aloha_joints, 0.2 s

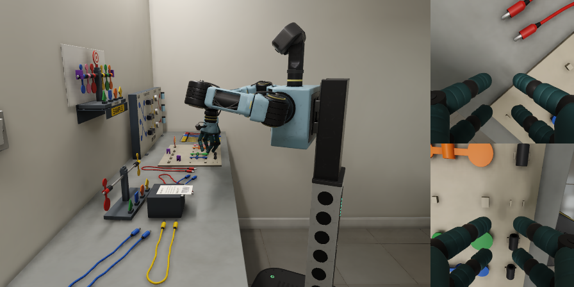R joints 99 40 -105 82 -82 82 11, 548 -221 98, 0 0 -100, -87 -49 0, 20, tips 19 -18 131, 19 18 131, -19 18 131, -19 -19 131. L joints 102 16 -105 97 -85 80 62, 447 15 99, 7 8 -99, 95 -30 5, 19, tips 19 18 131, 19 -18 131, -19 -18 131, -19 18 131. Torso joints 693. Base. Camera -197 1242 470, 43 -87 -24, -90 -44 0
[1.788, 0.283, -1.836, 1.695, -1.478, 1.404, 1.079, 0.17, 0.019, 0.018, 0.131, 0.019, -0.018, 0.131, -0.019, -0.018, 0.131, -0.019, 0.018, 0.131, 1.725, 0.703, -1.827, 1.431, -1.433, 1.434, 0.190, 0.18, 0.019, -0.018, 0.131, 0.019, 0.018, 0.131, -0.019, 0.018, 0.131, -0.019, -0.019, 0.131, 0.693, 0.000, 0.000, 0.000]

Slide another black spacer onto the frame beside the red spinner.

[1.790, 0.290, -1.836, 1.705, -1.479, 1.403, 1.082, 0.18, 0.019, 0.018, 0.131, 0.019, -0.018, 0.131, -0.019, -0.018, 0.131, -0.019, 0.018, 0.131, 1.728, 0.703, -1.827, 1.438, -1.434, 1.435, 0.197, 0.17, 0.019, -0.018, 0.131, 0.019, 0.018, 0.132, -0.019, 0.018, 0.132, -0.019, -0.018, 0.131, 0.693, 0.017, -0.041, -0.039]
